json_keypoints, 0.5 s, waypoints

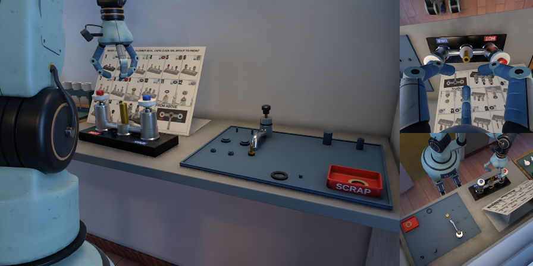R 357 192 195, 0 -1 -100, 56 83 0, 46, tips 0 -31 132, 27 16 133, -27 16 133. Base. Camera -257 -404 308, 83 46 -32, 48 -88 -2
{"arm": {"points": [357.2, 192.5, 314.9, 339.0, 164.2, 195.0, 375.9, 219.3, 194.8], "thumb": [0.0, -31.1, 132.4], "index": [26.9, 15.8, 133.2], "middle": [-27.1, 15.6, 133.0]}, "base": [0.0, 0.0, 0.000]}

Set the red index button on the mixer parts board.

{"arm": {"points": [360.3, 276.6, 310.3, 342.8, 248.2, 190.3, 377.6, 305.0, 190.2], "thumb": [0.0, -31.0, 132.4], "index": [27.6, 16.2, 133.2], "middle": [-27.2, 15.6, 132.9]}, "base": [-0.1, 0.0, 0.000]}
